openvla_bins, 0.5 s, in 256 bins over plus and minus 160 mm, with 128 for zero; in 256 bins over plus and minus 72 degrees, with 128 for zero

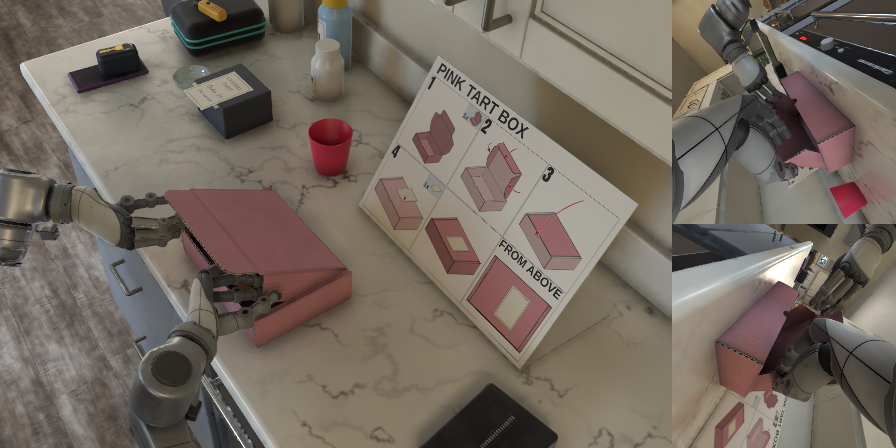R -105 94 1143, 82 -25 52, -55 -60 58, 0, tips 15 31 134, 23 46 133, 6 48 134, -11 72 131. L -258 -16 1230, 81 -25 53, -56 -59 58, 39, tips 13 -18 134, 25 -74 135, 6 -73 135, -11 -86 131. Base. Camera 976, 0 -70 -71

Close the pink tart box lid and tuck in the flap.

128 128 128 128 128 128 0 128 128 128 128 128 128 128 128 128 128 128 128 100 97 135 113 113 125 199 126 142 128 128 114 128 128 112 128 128 115 128 128 128 128
